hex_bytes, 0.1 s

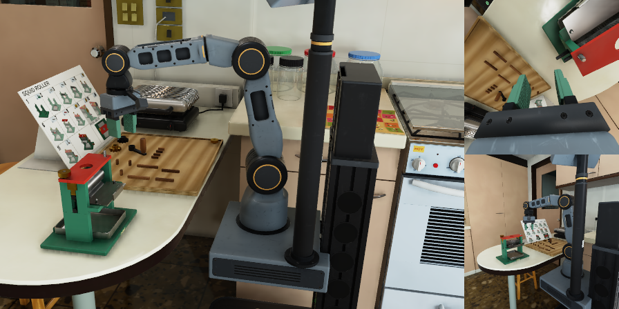R -285 443 1243, 0 100 -1, -58 -1 -81, 44. Base. Camera 1436, 1 38 93, 100 -2 0

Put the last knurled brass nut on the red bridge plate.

7EB6D883B8087FA6F287F800800800
